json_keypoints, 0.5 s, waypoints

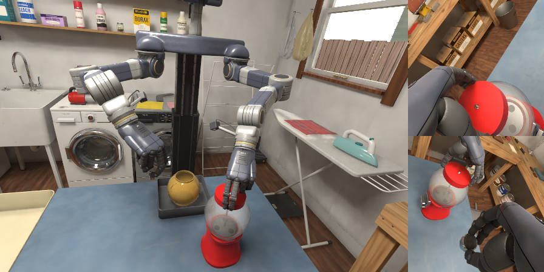R 644 -220 1134, 0 0 -100, 60 80 0, 18, tips 14 30 124, 24 66 125, 5 59 125, -10 43 56, -22 42 51. L 691 6 1063, 0 0 -100, -88 47 0, 84, tips 15 2 124, 24 -97 125, 6 -97 125, -10 -43 56, -22 -42 51. Base. Camera 1120 -219 1468, -87 25 -43, 24 97 9
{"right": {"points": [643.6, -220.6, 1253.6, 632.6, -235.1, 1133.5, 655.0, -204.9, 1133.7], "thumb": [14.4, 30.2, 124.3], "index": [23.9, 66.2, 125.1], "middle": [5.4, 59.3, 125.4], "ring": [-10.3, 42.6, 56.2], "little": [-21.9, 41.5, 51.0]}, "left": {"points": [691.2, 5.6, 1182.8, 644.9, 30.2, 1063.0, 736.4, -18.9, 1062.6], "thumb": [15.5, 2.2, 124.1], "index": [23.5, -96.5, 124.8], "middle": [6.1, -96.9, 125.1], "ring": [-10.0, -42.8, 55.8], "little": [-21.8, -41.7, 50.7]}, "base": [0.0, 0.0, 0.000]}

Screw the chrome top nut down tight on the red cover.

{"right": {"points": [643.6, -220.6, 1253.9, 637.0, -229.2, 1133.9, 650.5, -211.0, 1134.0], "thumb": [17.2, 48.1, 119.0], "index": [21.7, 51.8, 120.7], "middle": [5.4, 55.4, 123.8], "ring": [-10.6, 42.1, 55.8], "little": [-21.3, 40.8, 51.2]}, "left": {"points": [690.5, 5.6, 1179.6, 650.8, 26.7, 1059.8, 729.4, -15.4, 1059.5], "thumb": [16.0, -22.9, 124.1], "index": [22.0, -82.0, 125.9], "middle": [6.8, -85.4, 125.1], "ring": [-10.2, -43.1, 55.7], "little": [-21.4, -41.7, 50.7]}}
